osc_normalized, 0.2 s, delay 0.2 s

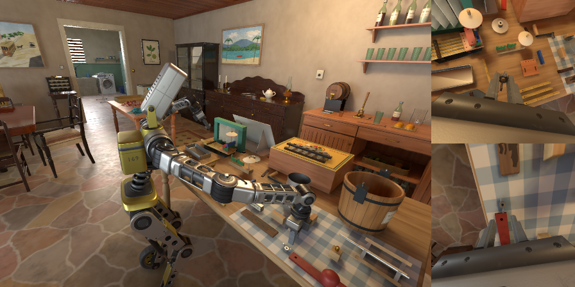R 459 -591 85, 0 0 -100, 94 34 0, 32. L 419 185 321, 53 -11 -84, -20 -98 0, 17. Base. Camera -82 -978 729, 40 83 -39, 90 -43 2

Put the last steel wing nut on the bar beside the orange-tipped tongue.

[-0.011, 0.050, -0.118, 0.000, -0.001, -0.051, 0.42, 0.000, 0.000, 0.000, 0.000, 0.000, 0.000, 1.00, 0.000, 0.000, 0.000]
